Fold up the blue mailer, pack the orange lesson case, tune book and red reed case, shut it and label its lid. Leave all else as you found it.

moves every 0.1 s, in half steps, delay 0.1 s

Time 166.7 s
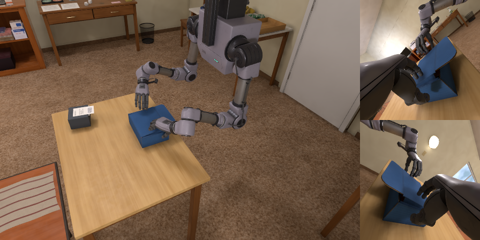C539 R451711535502588453512454412053t515513624i524581625m505581625r486582621l465581609e515698614 L476714485459589520564544437048t515485625i523422626m505422626r486421622l465422610e576699498

R513456509490490459500t500489500i501511500m500511500r499510500l499507499
R536456505478490473500t500489500i501510500m500511500r499511500l498508498
R557456503466492487500t500489500i501509500m500511500r499510500l498510496
R572458501459492497500i501507500m500507500l498508497 Li500500499
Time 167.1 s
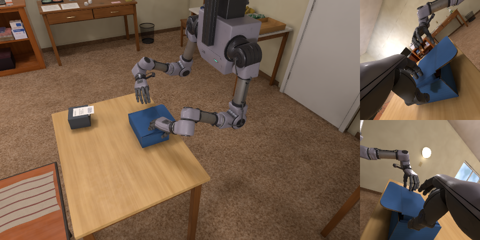C539 R459699536527576441507438422085t515497624i525596625m505597625r485597622l462593608e508694628 L476714485459589520564544437048t515485625i523422626m505422626r486421622l465422610e576699498

R572462497457494500500
R562478480463498501500i500501500r500501500
R550496465475500501500 L496496500501500498500t500501500i500498500m500498500r500498500l500498500
R545506456479500501500 L472474497507508486500t500505499i501494500m500495499r500495500l499494500
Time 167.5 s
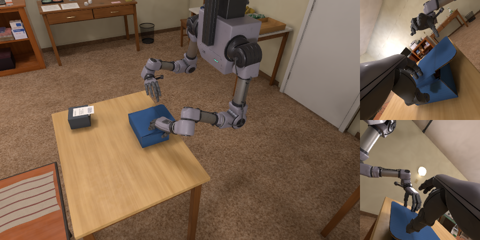C539 R473694532528559425509420441092t515493624i525600625m505600625r484600622l461598605e518694630 L475714485460589520564544437049t515485625i523421625m505421626r486421622l465421610e575699498

R539508459482502500500 L443452497517518473500t500505500i501493501m500494500r500494500
R521510477489502499500 L423446501519524472500t500504500m500496500
R507516495 L419456505519526481500i500499500
R504520505 L409478518520528501500
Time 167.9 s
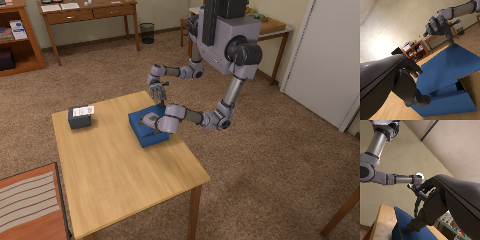C539 R478696526527552419508415448090t515494625i525600625m505600625r484600622l461598605e527697622 L461704486481591537561541432060t515491625i524415626m505416625r486415622l464416610e548694490

R504520505t500498500 L400498527521528520500
R505520503 L398510532522526527500
R504520502 L401522534518524525500
R504522502t501498499 L421552544511514517500
